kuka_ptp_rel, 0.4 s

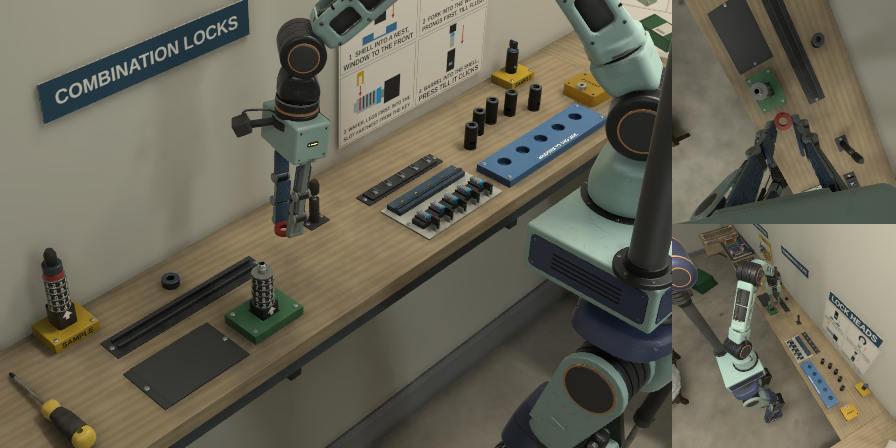R joints -27 30 21 102 -10 45 -27, 394 366 149, 2 11 -99, 98 -20 0, 29. Torso joints 417. Base. Camera -614 1270 1154, 57 -56 -60, -71 -71 0

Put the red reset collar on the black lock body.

PTP_REL {A1 -4.28, A2 4.67, A3 2.06, A4 -6.94, A5 -2.20, A6 3.24, A7 -2.37}
GRIP(25.9)
